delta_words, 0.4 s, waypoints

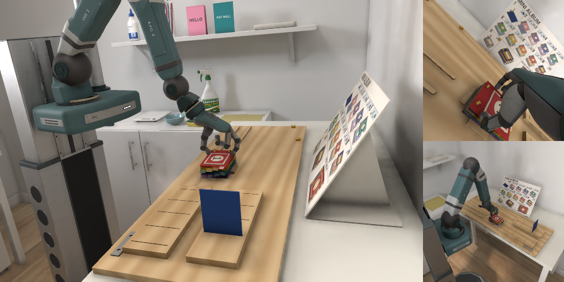R -3 352 947, -1 100 2, 96 1 -28, 42, tips 16 9 117, 15 87 116, 6 45 65. Base. Camera 414, -3 31 95, 100 9 0

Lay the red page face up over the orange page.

R up 3 close 1t500499501i500501501m500500500
